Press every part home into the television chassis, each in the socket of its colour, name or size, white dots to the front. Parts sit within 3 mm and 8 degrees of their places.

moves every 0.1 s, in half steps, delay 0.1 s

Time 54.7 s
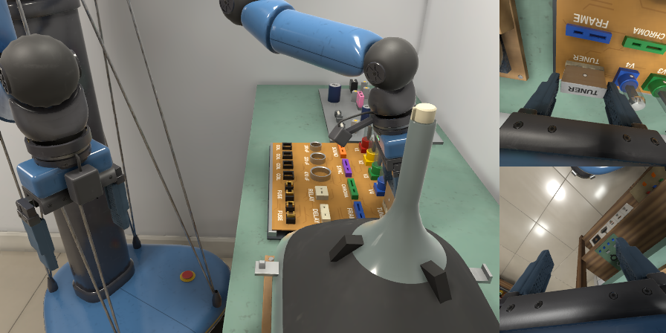C530 R443591364500600500567500575094e394554423 L560602404520598499506500600067e496531465

L505428520501500502500
L510436542
L518458564502500504496
L524484586500500504500
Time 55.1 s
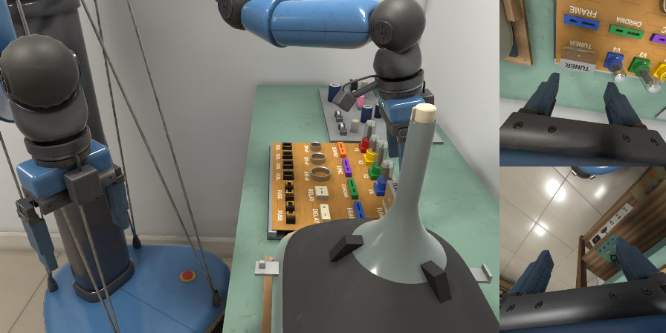C530 R443591364500600501567500575094e394554423 L561587409519598499506500600067e495534468

L526500600501500506500
L528506604
L528508604503500505500
L525508603501500506500
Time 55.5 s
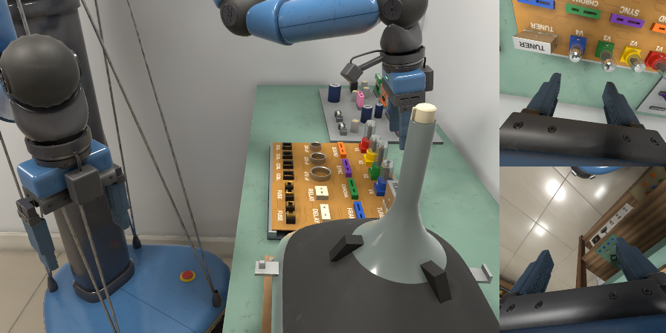C530 R443591364500600501567500575094e394554423 L566586426516599499506500600063e495539479

L527506602501500506500
L527508602503500505500
L527508602503500505500
L528508604501500506500
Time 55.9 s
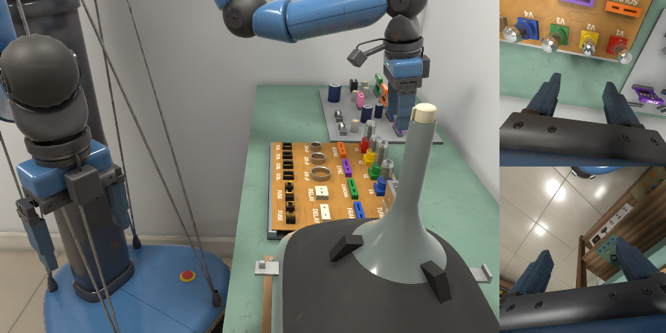C530 R443591364500600500567500575094e394554423 L572587449512599499507500600063e496542489

L528508604501500506500
L527508602501500506500
L527508602503500505500
L527510602503500505500
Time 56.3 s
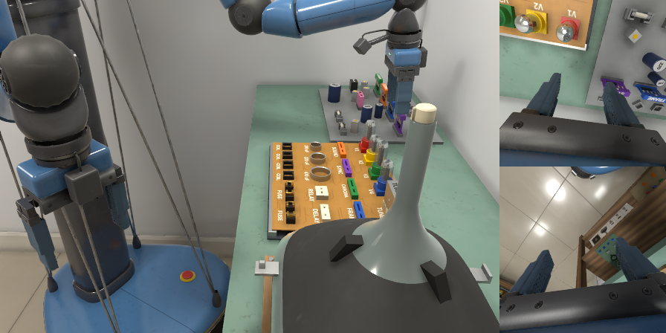C530 R443591364500600500567500575094e394554423 L579589475506600499507501600063e499542498

L527514602
L527514602500500504500
L525518597501500506500
L523522584
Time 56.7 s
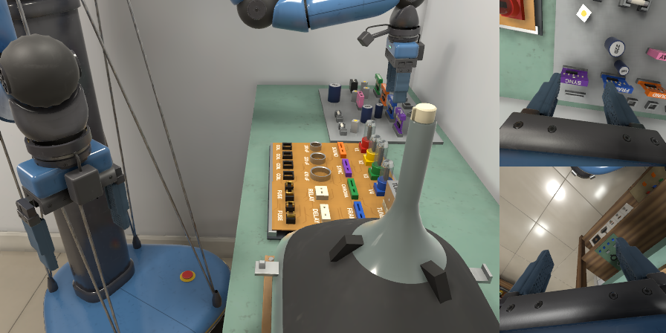C530 R443591364500600500567500575094e394554423 L584592495503600500507500600063e504540506

L518524564
L509520538501500502500
L503514516
L503506505502500499500
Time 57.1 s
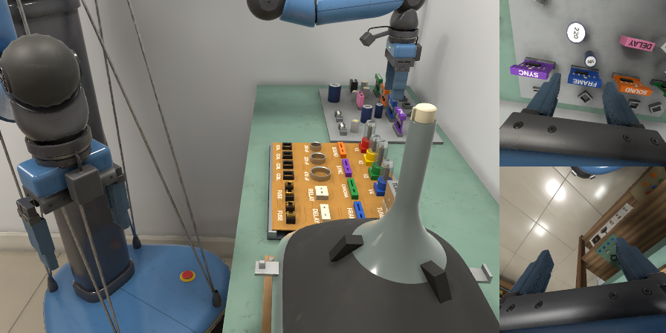C530 R443591364500600500567500575094e394554423 L589597511500600499507501600063e509537511

hold
hold
L499512498
L501524497
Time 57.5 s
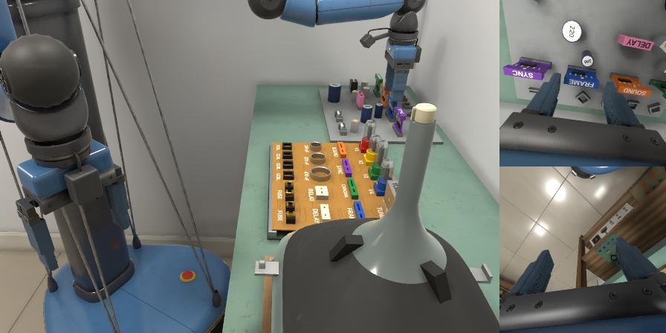C530 R443591364500600500567500575094e394554423 L589598513500600500507500600063e509537511

L501530497
L499526498
L500516500
hold
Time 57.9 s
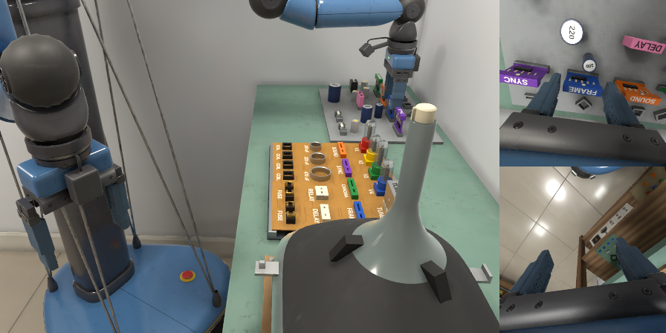C530 R443591364500600500567500575094e394554423 L589604512500600500507500600063e510537511

hold
L500498500500500500460
L500500500500500500460
L500500500500500500460
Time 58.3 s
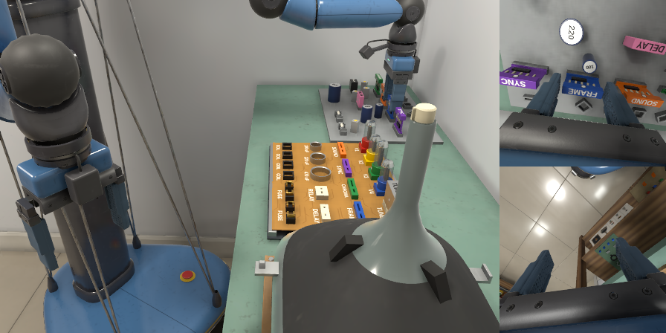C530 R443591364500600500567500575094e394554423 L589605512500600500507500600063e510536511

L498498501500500500460
L498498501500500500490
L500500500500500500490
L500498500500500500490
L500488500
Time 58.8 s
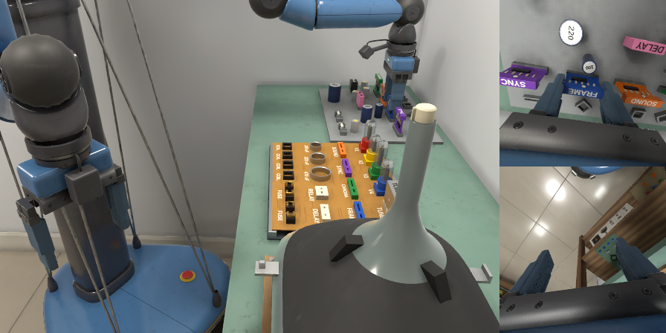C530 R443591364500600500567500575094e394554423 L589605512500600500507500600053e510537511

L499476498
L497458493
L493442485
L485432463
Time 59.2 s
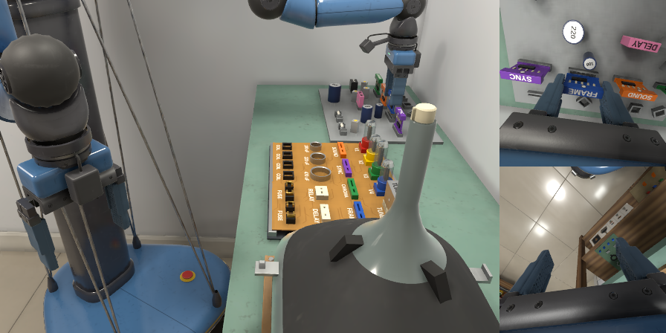C530 R443591364500600500567500575094e394554423 L589601512500600500507500600053e509537511

L475430441
L467440423
L463456414
L461468406
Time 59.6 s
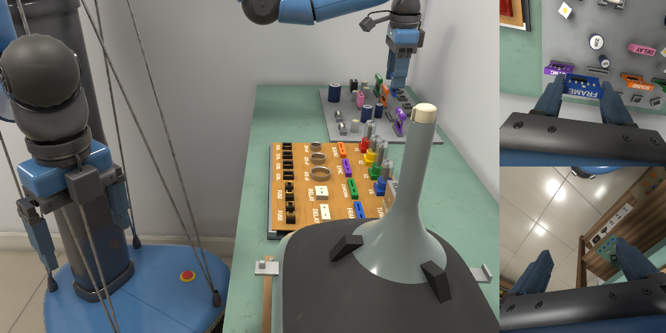C530 R443591364500600500567500575094e394554423 L584585500500600500507500600053e505539506

L462476403
L460484404
L458488405
L459490402
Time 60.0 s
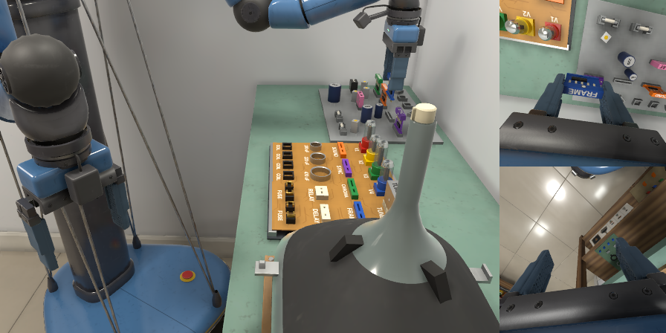C530 R443591364500600500567500575094e394554423 L575580479500600501507499600053e501541498

L459494402
L459498402
L459500402
L459502402
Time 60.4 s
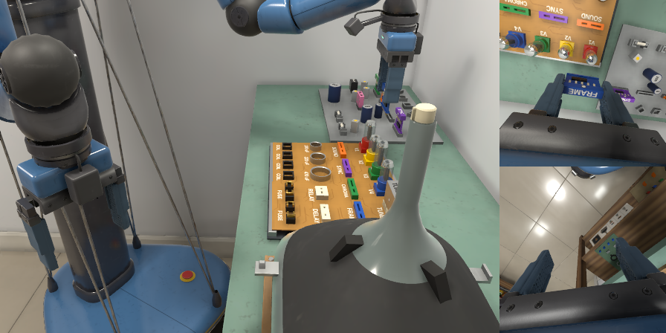C530 R443591364500600500567500575094e394554423 L566578457500600501507499600053e497542490

L460504404
L460506404498498501500
L460510404
L460516404
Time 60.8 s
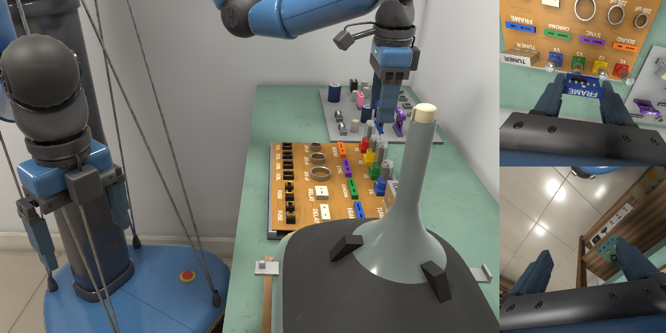C530 R443591364500600500567500575094e394554423 L557579436500600501506499600053e495540481

L461522406
L462530407
L465542415
L472554434
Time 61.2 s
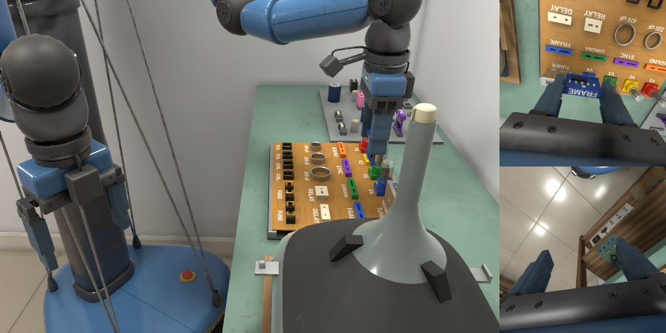C530 R443591364500600500567500575094e394554423 L550583417500600501506499600053e494536471

L481560454
L492550477
L497532495
L500516500
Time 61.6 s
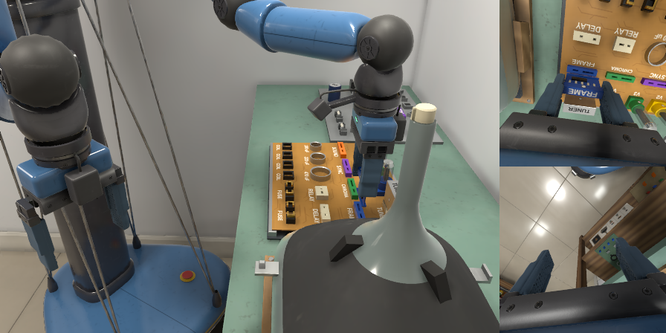C530 R443591364500600500567500575094e394554423 L544595404499600501506499600053e494533465

hold
hold
hold
L501504502
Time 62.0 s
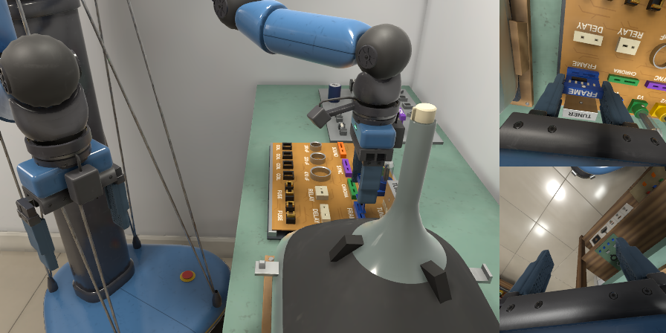C530 R443591364500600500567500575094e394554424 L544598404500600500506500600053e494533465

L501508502499500498500
L501508502
L498510501
L498516501
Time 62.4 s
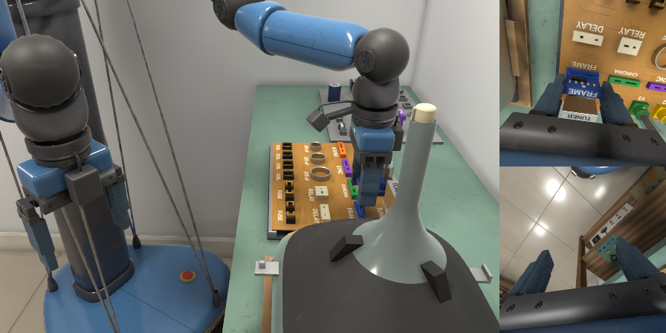C530 R443591364500600500567500575094e394554423 L544600404500600500506500600053e493533465

L497522503
L496532506
L494542507
L494540507
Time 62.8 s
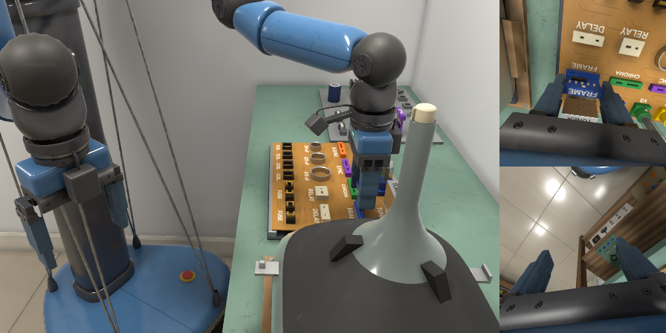C530 R442591364500600500567500575094e394554424 L544602404502600499506501600053e493533465

hold
hold
L496522506
L497510503
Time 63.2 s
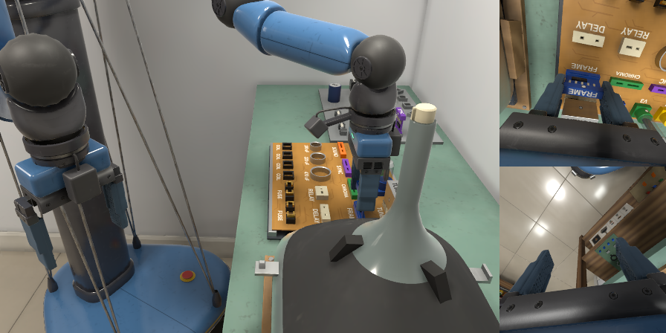C530 R442591364500600500567500575094e394554424 L544602404502600500506500600053e494532465

L498502501
L498496501
hold
hold
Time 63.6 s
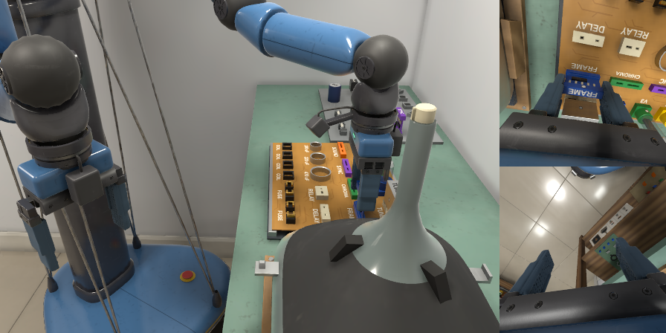C530 R443591364500600500567500575094e394554423 L544602404500600500506500600053e493533465

L498496501500500500510
L498496501501500502509
hold
hold
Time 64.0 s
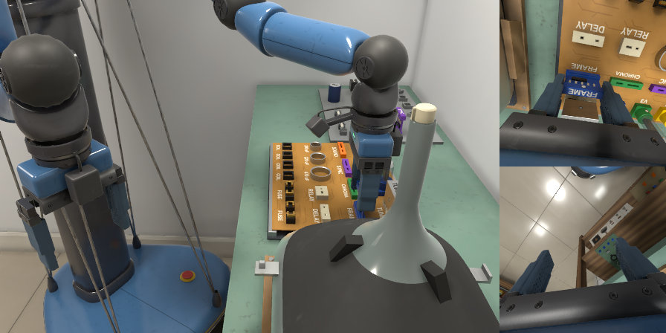C530 R443591364500600500567500575094e394554423 L544602404500600500506500600053e493533465

L500496500500500500500
L500486500
L501474502
L503462512500498500500
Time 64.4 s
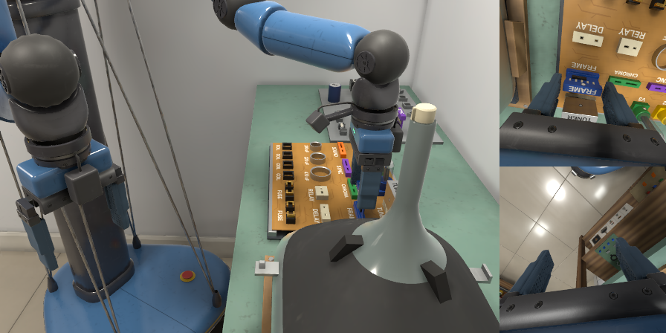C530 R443591364500600500567500575094e394554423 L544600404500600500506500600062e493533465

L508456527500494500500
L517462556500486500500
L525472583500480500462
L530480599500476500500
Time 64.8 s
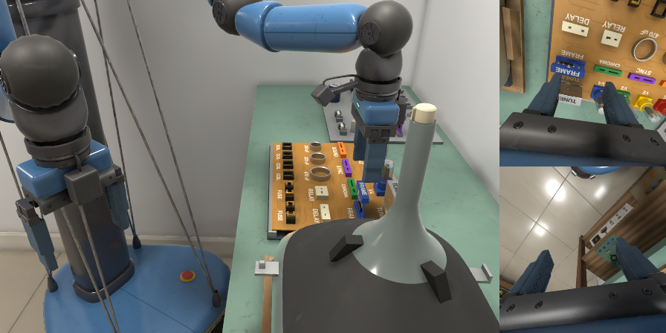C530 R443591364500600501567500575094e394554423 L546592410500600500501500600062e492536470

L532486604500472500500
L533492606501470502500
L532494604503470501500
L532496604502468499500
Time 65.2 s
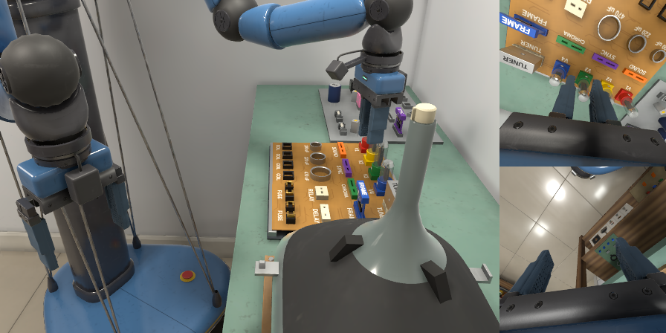C530 R443591364500600500567500575094e394554423 L554588436500600499478501597024e491542482

L532496604500468500500
L533498606500466500500
L533500606502466499500
L533502606502466499500
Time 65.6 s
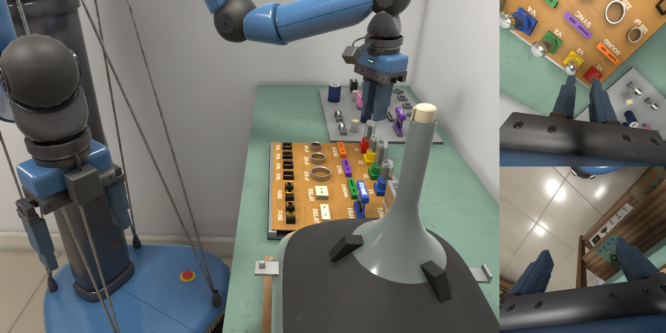C530 R443591364500600500567500575094e394554423 L561588459500600499454501589024e491545492

L532500604500466500500
L532502604500466500500
L532502604503466501500
L532502604503466501500
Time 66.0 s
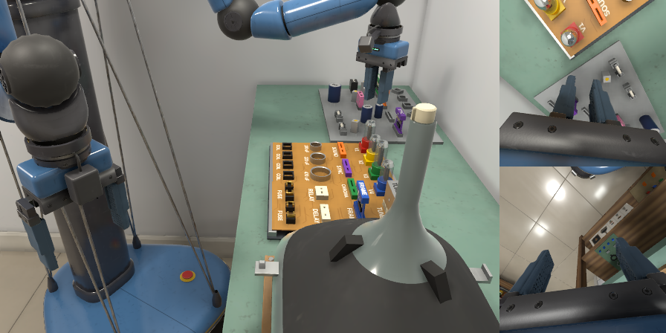C530 R443591364500600500567500575094e394554423 L569588482500600499432500573024e492546500

L532502604500464500500
L533504606500466500500
L533504606502466499500
L532506604502468499500
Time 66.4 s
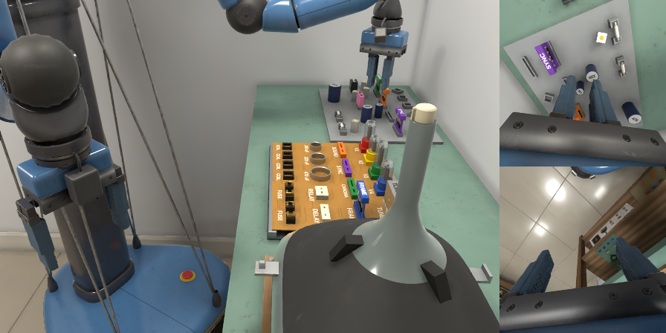C530 R443591364500600500567500575094e394554423 L576589505499600499415500553024e497544508

L534506603502468499500
L532506604502468499500
L532508604500470500500
L532512604500472500500
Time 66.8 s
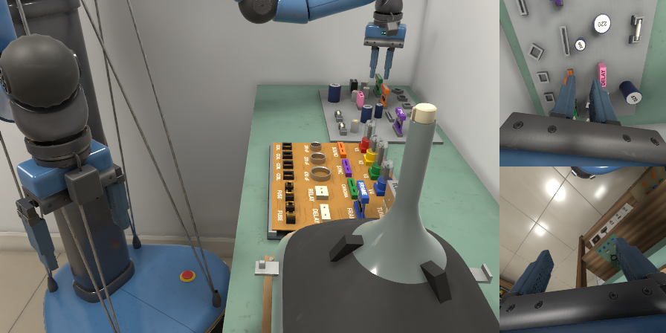C530 R443591364500600500567500575094e394554423 L583591528499600500405500531024e504540516

L531514602502472499500
L529520592502476499500
L525522579501480497500
L518522553501488497500
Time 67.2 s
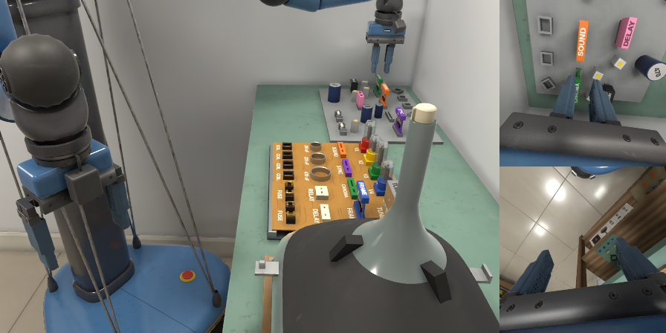C530 R443591364500600500567500575094e394554423 L590595550499600500401499511024e513532526

L509520529500494500500
L502512510
L500504500
hold
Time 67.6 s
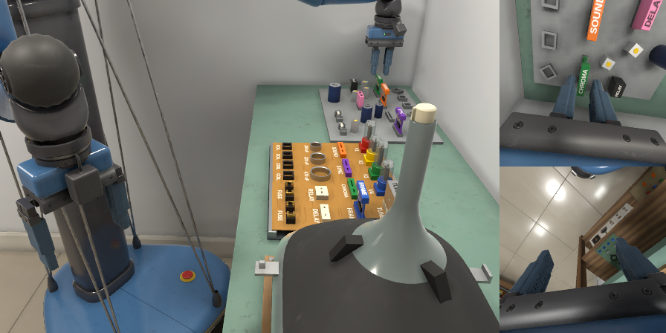C530 R443591364500600500567500575094e394554423 L592598556499600499400499507024e517527531

hold
L500512500
L500524500
L499528498
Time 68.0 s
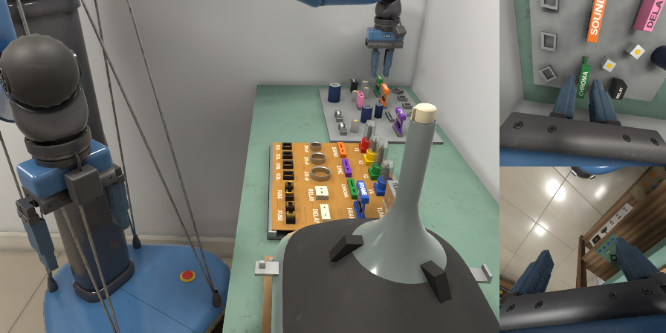C530 R443591364500600500567500575094e394554423 L592600555500600500400500507024e517527531

L499526498502500499500
L500516500
hold
hold
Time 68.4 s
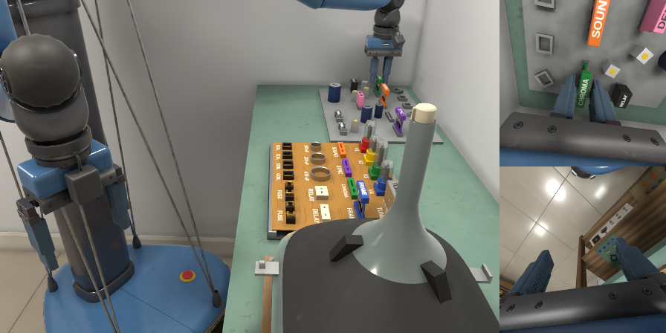C530 R443591364500600500567500575094e394554423 L592605555500600500400500507024e518526531

L498500501500500500476
hold
hold
hold
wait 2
